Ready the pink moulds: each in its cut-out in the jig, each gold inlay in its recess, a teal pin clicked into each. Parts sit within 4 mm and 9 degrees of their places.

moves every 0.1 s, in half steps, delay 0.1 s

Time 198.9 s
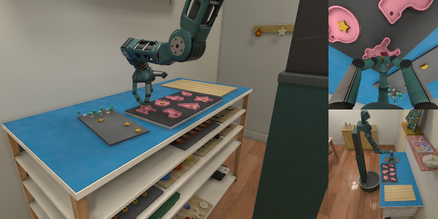C520 R474570466500600499448500415005t500488652i509505653m491505653e513506407

R500504500
hold
hold
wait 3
R499504498500502500500
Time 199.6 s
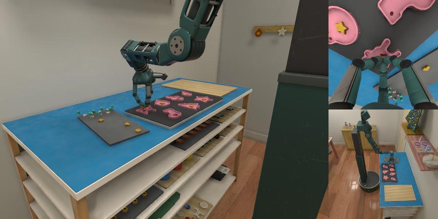C520 R474571466500600500448500415005t500488652i509505653m491505653e513506407

R498508497
R498508497
R500508497
R500510497
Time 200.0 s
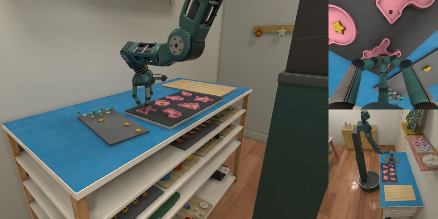C520 R473572466500600500447500415005t500488652i509505653m491505653e513506407

R500510500
R500506500
R500504500i492495495m508495495
Rt500504498i495497496m505497496
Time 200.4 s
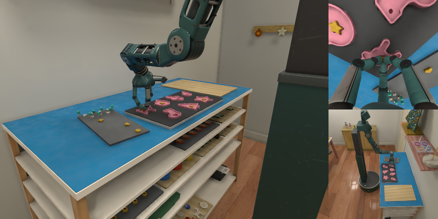C520 R473574465500600500447500415006t500488652i509505653m491505653e513506407

Rt500500499i500500498m500500498
R500500500t500497500i504502500m497502500
Rm496502501
Rt500497501i504502501
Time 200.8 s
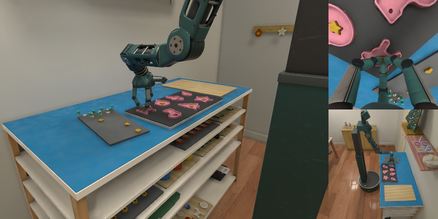C520 R473574465500600500447500415010t500486652i511507652m489506652e513506407

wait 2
Rt500498500i502501500m497502500
R500496500t500494500i505503500m494503500
R500490500
R500486500
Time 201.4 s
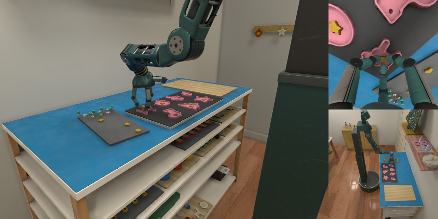C520 R473574466500600500447500415021t500481653i516509652m484509653e513506407

R500486500
R500490500
hold
R500500500
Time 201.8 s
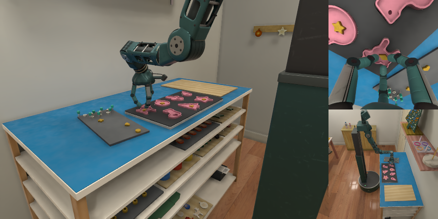C520 R473571465500600500447500415026t500479653i518510652m481511653e513506407

hold
R500498500t500501500i499500500m502499500
R500492500t500504498i495497498m506497497
R499484498t500501500i499500500m501499500
R497478492500496500500
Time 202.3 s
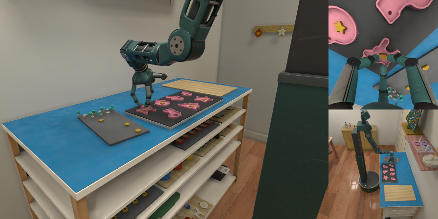C520 R473570465500600500447500415020t500481652i516509651m485509651e513506407

R494480482500490500500
R488488461500478500500
R479496437500464500500
R468498413500450500500
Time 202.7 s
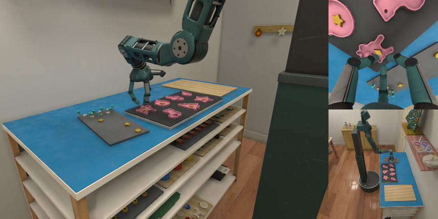C520 R470567457500600500462500408023t500480653i517510652m483510653e516509401

R463500400500442500500
R462502398498442501500
R466506407498446501500
R475516428498458501500
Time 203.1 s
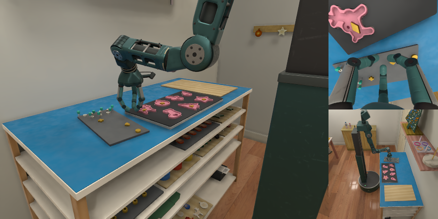C520 R462567436501600500503500400023t500480653i517510652m483510653e523512392

R482526451498470501500
R490526475498484501500
R497520492
R499512498
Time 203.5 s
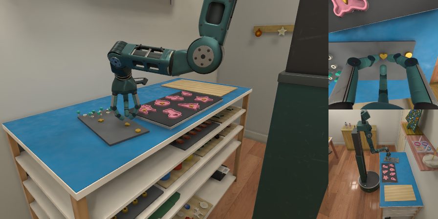C520 R460572429500600500518500402023t500480653i517510652m483510653e525512390

R500504500
hold
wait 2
R502506499
R503514498
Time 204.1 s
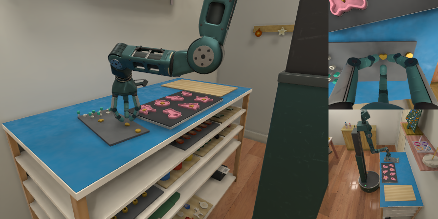C520 R460573429500600500517500402023t500480653i517510652m483510653e525512390

R503518498
R502516499
R500510500
hold
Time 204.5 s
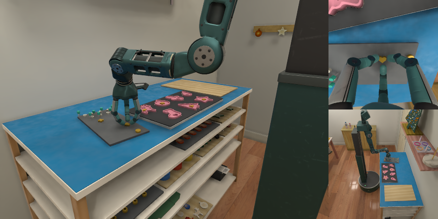C520 R460576429500600499517499402023t500480653i517510652m483510653e525512390

hold
Rt500503500i498499500m503498500
Rt500505500i496498500m505497500
Rt500505500
Rt500505500i496498500m505497500
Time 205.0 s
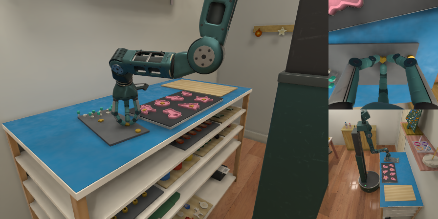C520 R460576429500600500517500402015t500484653i514508652m487508653e525512390

Rt500505500i496498500m505497500
Rt500505500i496498500m505497500
Rt500505500i496498500m505497500
Rt500500499i496497500m501499499
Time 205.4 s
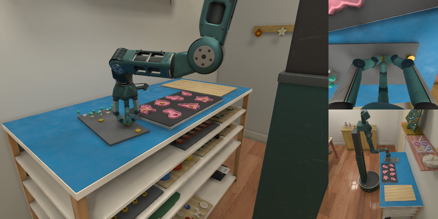C520 R460576429500600500517500402008t500488654i511506653m490506654e525512390

R500502500t500503498i499499499m504498498
Rt500506497i495497497m508496496
Rt500507497i494496496m509495495
Rt500508497i493496496
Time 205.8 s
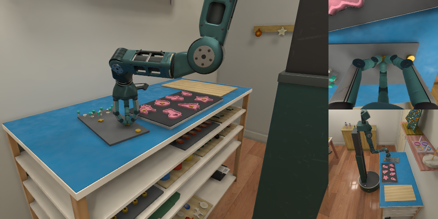C520 R460576429500600500517500402008t500488653i511506653m490506654e525512390

Ri492496496m510494495
Rt500509496i492495495m511494494
Ri491495495
R500500500
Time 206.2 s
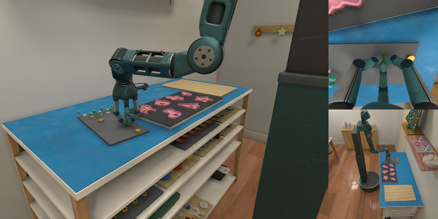C520 R460576429500600500517500402007t500488653i511506653m490506654e525512390

R500490500501500502500
R502478499504500505500
R503462500505504506500t500507497i494496496m509495495
R504452502503512508500
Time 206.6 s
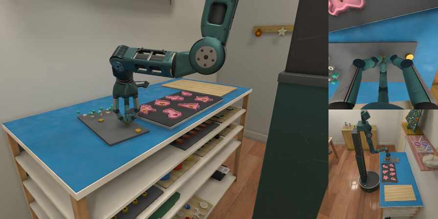C520 R460571429497600502516502401007t500488653i511506653m490506654e527512389

R508460504502526509500
R515474506502540509500
R520486510502554509500
R523492510500564513500t500508496i493496496
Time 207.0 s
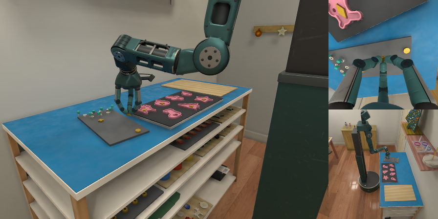C520 R463565430491599505488504401008t500488653i511506653m490506654e529513388

R524494512499568516500i492495496m510494494
R525494513499568516500t500509495i491495495m511494493
R526492510499568518500t500509496
R526492510499568521500
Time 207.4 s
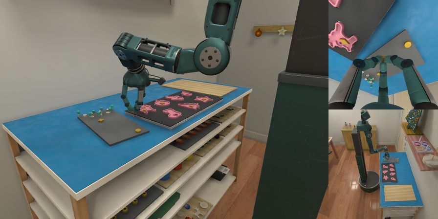C520 R469563433482598512440499420008t500488653i511506653m490506654e530513388

R526492510498566524500
R526490510498566527500
R526488510498566530500
R526490510496564531500
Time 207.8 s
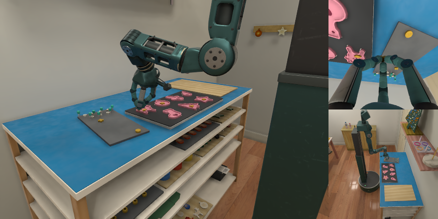C520 R474561435471593522411482458008t500488653i511506653m490506653e534513387

R524490512496564534500
R527490512493562533500
R527492512490562533500
R524494512489560531500
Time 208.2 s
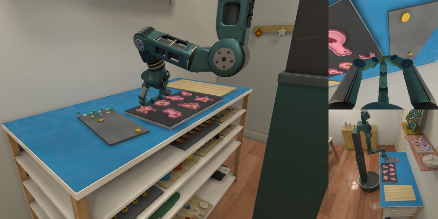C520 R480559438461585535411456509008t500488653i511506653m490506653e540513384

R523494510486558531500
R524494512483558531500
R524498512482558529500
R524498512481558527500
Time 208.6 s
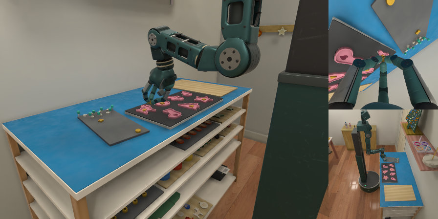C520 R485558441459581542432443545008t500488653i511506653m490506653e543513380

R524500512478558527500
R523500513476558524500
R523502513474558522500
R523502513474558522500
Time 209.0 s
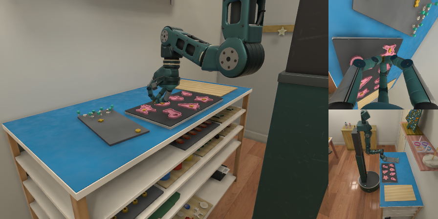C520 R490558443463582545470444577008t500488653i511506653m490506653e543513378

R524504512472558519500
R524504514471558518500
R524506514469560516500
R523510513467560513500
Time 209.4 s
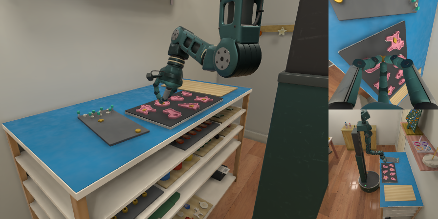C520 R495559446471586541516462591008t500488653i511506653m490506653e541513379

R523510513466562508500
R522510516465564504500
R524512514467564503500
R524512514470564503500
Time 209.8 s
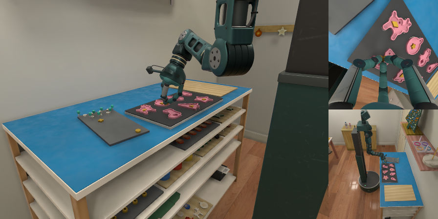C520 R500562449483594529559486580008t500488653i511506653m490506653e539513383

R524512512471566502500
R523510513474568502500
R523510513477566500500
R521512511478560497500
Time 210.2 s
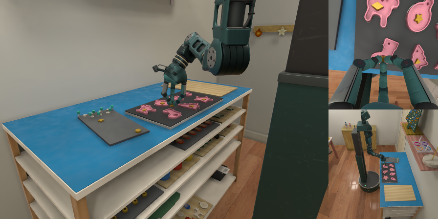C520 R506564451493599515590500543008t500488653i511506653m490506653e538513386

R516516511482546496500
R511522507484532495500
R505526504486518495500
R501524502489508496500
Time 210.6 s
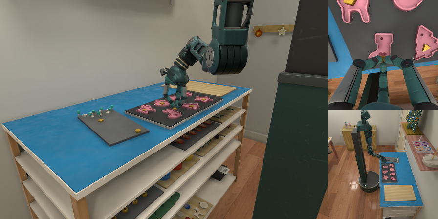C520 R508569452498600503598501518008t500488653i511506653m490506653e537513389

R500516500494502495500
hold
hold
hold
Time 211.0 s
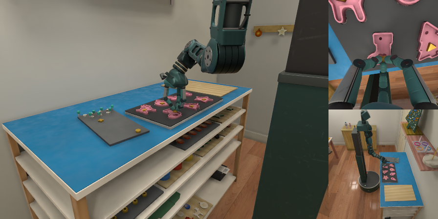C520 R509571452501600500599499517008t500488653i511506653m490506653e537513390

R500498500
hold
Re500514500
Re500526500
R500498500e500534503
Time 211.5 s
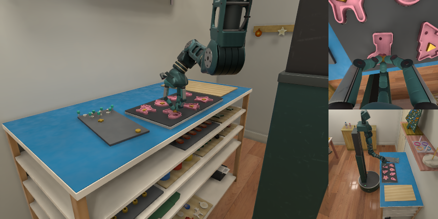C520 R509571452500600500599500517008t500488653i511506653m490506653e537516390

Re500536503
Re499538506
Re499538506
Re499536508
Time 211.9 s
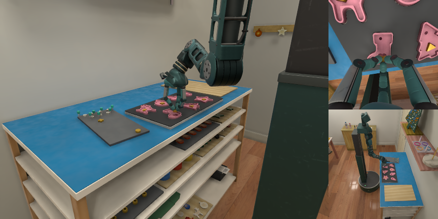C520 R509570452500600500599499517008t500488653i511506653m490506653e537524391

R500500500e499534508
Re499528508
Re499522506
R500502500
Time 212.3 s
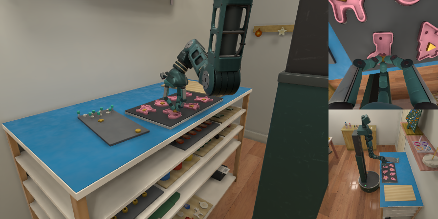C520 R509570452500600500599500517008t500488653i511506653m490506653e537530393

R500502500
hold
hold
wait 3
R500508497498494501500
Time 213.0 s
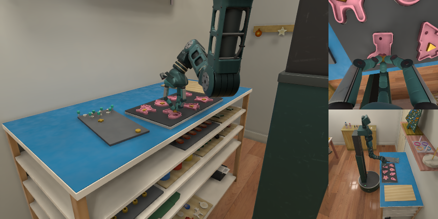C520 R509571452501600500599499517008t500488653i511506653m490506653e537530393

R501516494498490501500
R500516497500492500500
R500510500
R500506500
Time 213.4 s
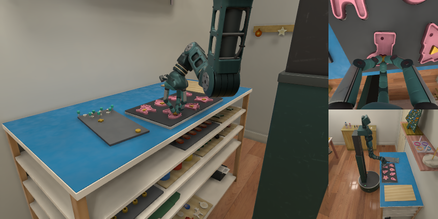C520 R509573452500600500597500522008t500488653i511506653m490506653e537530393

R500506500m511494494
Rt500506497i494496497m508496496
Rt500501498i499499498m501499497
Rt500497499i503501500m497502499
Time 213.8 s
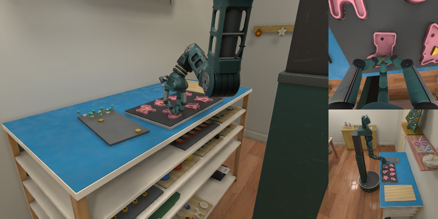C520 R509574452500600500597500522008t500488653i511506653m490506653e537530392

Ri503502500m496502499
Rt500496500m496502500
Rt500498500
hold
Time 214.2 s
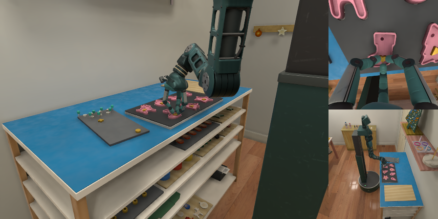C520 R509574452500600500598500522015t500484652i514508653m486508652e537530392

Rt500497500i503502500m497502500
R500496500t500495500i505503500m495503500
R500490500
R500486500
R500486500
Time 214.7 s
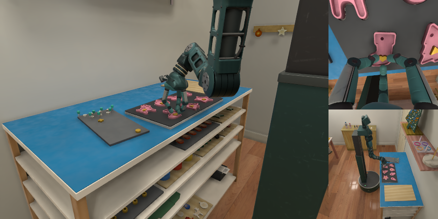C520 R509573452500600500597500522025t500479652i518510652m482510652e537530393

R500490500
hold
hold
hold
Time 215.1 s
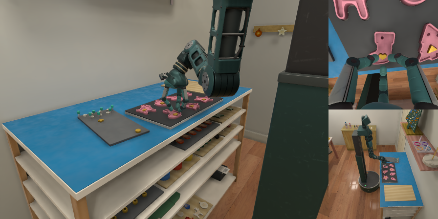C520 R509571452500600500598500522026t500479652i519511653m481511652e537530393

R500492500t500501500i498499500m501500500
R499482498t500504499i494497498m505497498
R490478497t500502500i498499500m501499500
R475480497t500502499i498499499m502499499
R448488492t500504498i495497497m505497498
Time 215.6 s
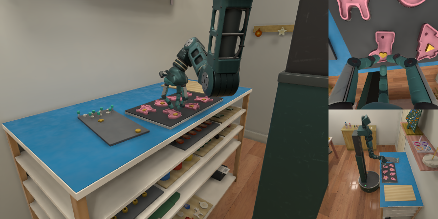C520 R507568452500600500598500522020t500481652i515509652m484509652e536530394

R422496487500502500500t500499501i501501501m500500501
R398500483
R381500481501502502500
R373500479501504502500
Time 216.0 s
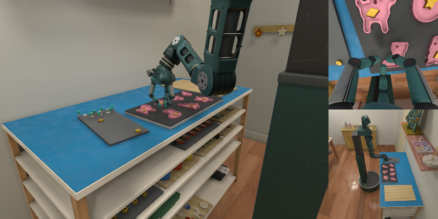C520 R489567449501600500598499521020t500481652i516509652m484509652e532530397

R370500479
R370500479
R373500479500502503500
R373500479500504503500
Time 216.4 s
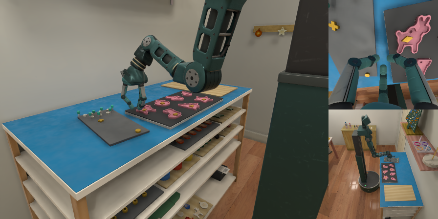C520 R461567444501600500598499520021t500481653i516509653m484509652e520527403

R377500479
R394500481
R416502486501502502500
R448514495
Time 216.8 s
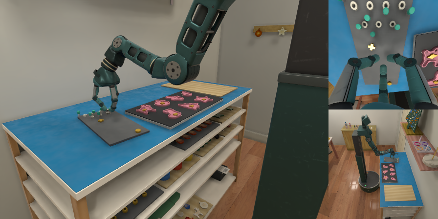C520 R436567440501600500598499518021t500481653i516509653m484509652e506521407

R473524498
R492526499
R497520500
R500512500
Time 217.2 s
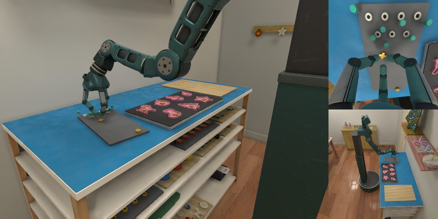C520 R431571439500600500599500517021t500481653i516509653m484509652e504520407

hold
hold
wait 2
R503508500
R504516499
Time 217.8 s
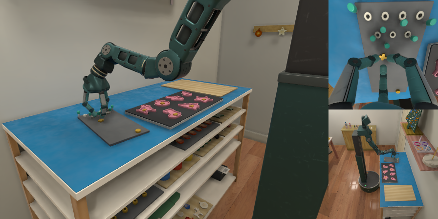C520 R431573439500600500598500517021t500481653i516509653m484509652e504520407

R503518498
R502516499
R500512500
hold
